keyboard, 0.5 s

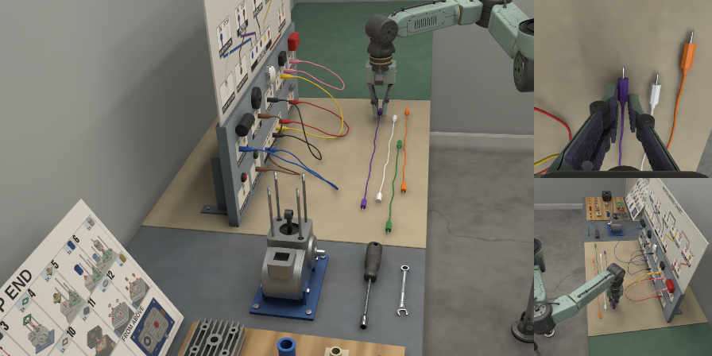R 273 777 1635, 0 100 0, 97 0 -23, 12. Base. Camera 812, -4 52 86, 100 8 0

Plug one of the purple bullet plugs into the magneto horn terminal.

> a7 r94 s26 i3 q9 l1 x12
